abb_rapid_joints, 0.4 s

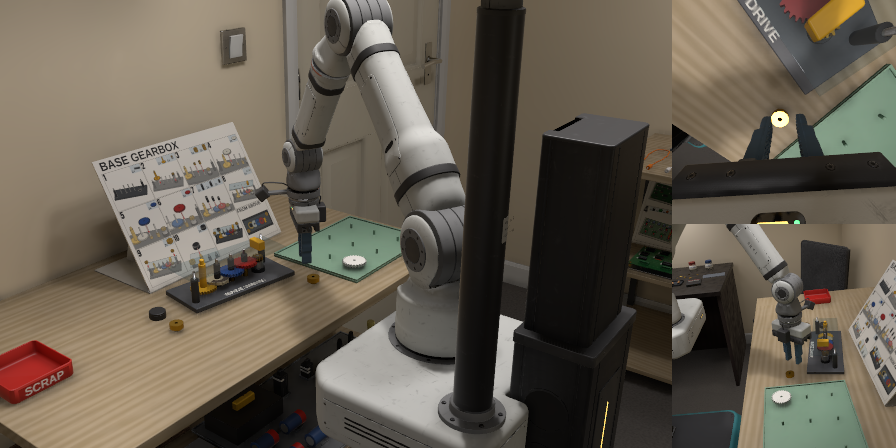R joints 25 39 108 0 33 -74, 525 -219 826, 0 0 -100, 76 -65 0, 28. Torso joints 480. Base. Camera -466 941 1511, 57 -73 -37, -79 -61 0
MoveAbsJ [25.1,38.8,108.0,-0.4,33.4,-74.2], vmax, fine, tool0;
g_MoveTo 28.1;
Set_torso [480.1];
Set_base [0.0,0.0,0.0];

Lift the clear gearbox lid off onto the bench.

MoveAbsJ [19.3,37.3,96.7,-0.2,46.3,-28.7], vmax, fine, tool0;
Set_base [0.2,0.0,0.0];
